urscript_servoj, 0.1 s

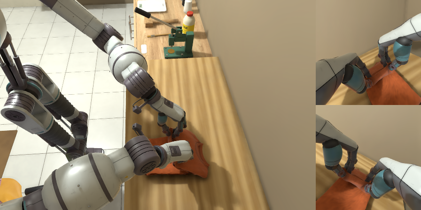R joints 9 58 -14 111 53 -51 22, 575 -369 119, 2 20 -98, 99 14 5, 0, tips 23 50 152, 31 71 154, 6 70 153. L joints 45 5 -65 98 8 -82 67, 568 -266 120, -2 -21 -98, -99 12 -1, 1, tips 22 -50 152, 29 -72 154, 6 -71 153. Torso joints 568. Base. Camera 485 -731 922, 4 60 -80, 100 -7 0
servoj([0.1548, 1.0179, -0.2465, 1.9459, 0.9330, -0.8827, 0.3854]) # right
rq_move(255) # right
set_thumb([0.023, 0.050, 0.152]) # right
set_index([0.031, 0.071, 0.154]) # right
set_middle([0.006, 0.070, 0.153]) # right
servoj([0.7768, 0.0800, -1.1317, 1.7162, 0.1483, -1.4252, 1.1632]) # left
rq_move(252) # left
set_thumb([0.022, -0.050, 0.152]) # left
set_index([0.029, -0.072, 0.154]) # left
set_middle([0.006, -0.071, 0.153]) # left
set_torso([0.568])
set_base([0.000, 0.000, 0.0000])

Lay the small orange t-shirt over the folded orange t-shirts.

servoj([0.1182, 1.0275, -0.2345, 1.9606, 0.9258, -0.8647, 0.3934]) # right
set_thumb([0.025, 0.075, 0.141]) # right
set_index([0.029, 0.052, 0.146]) # right
set_middle([0.006, 0.062, 0.150]) # right
servoj([0.7606, 0.0829, -1.1412, 1.7304, 0.1328, -1.4305, 1.1715]) # left
rq_move(255) # left
set_thumb([0.025, -0.074, 0.141]) # left
set_index([0.029, -0.052, 0.146]) # left
set_middle([0.007, -0.065, 0.150]) # left
